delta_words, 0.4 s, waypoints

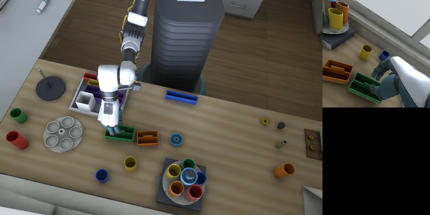R -93 881 372, 18 98 -2, -16 1 -99, 17, tips 15 31 124, 24 63 125, 6 63 125, -10 40 66, -22 39 60. Base. Camera 1737, 7 88 47, 100 -8 0

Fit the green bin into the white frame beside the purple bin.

R left 4 down 37 away 1 tipleft 1 open 1t500500500m500500500r500500500l501500499 B500500500
